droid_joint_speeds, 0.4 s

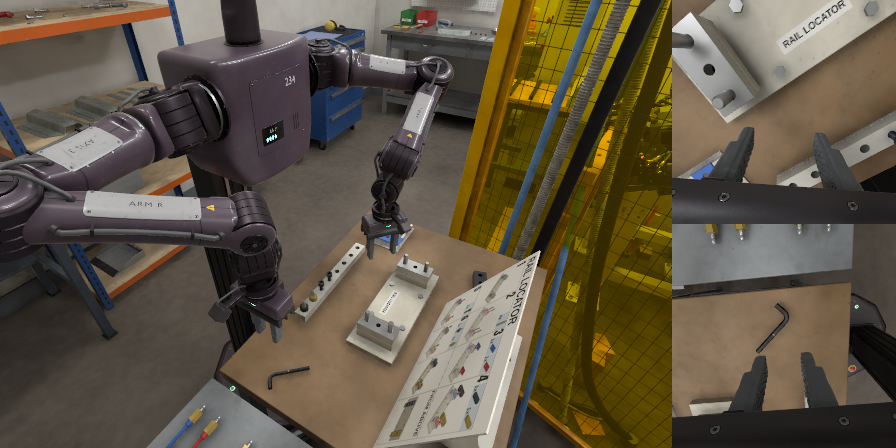R joints 109 77 -130 135 -71 -12 54, 301 -284 158, 0 1 -100, -100 -1 0, 32. L joints 84 35 -113 116 -68 -16 131, 351 114 94, 0 0 -100, -61 -79 0, 56. Torso joints 868. Base. Camera 658 -590 772, -43 67 -61, 84 54 0

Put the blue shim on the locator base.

[0.00, 0.00, 0.00, 0.00, 0.01, 0.00, -0.01, 0.71, -0.09, 0.80, -0.19, 0.26, 0.23, -0.25, 0.31, 0.49, 0.001, 0.000, 0.000, 0.000]
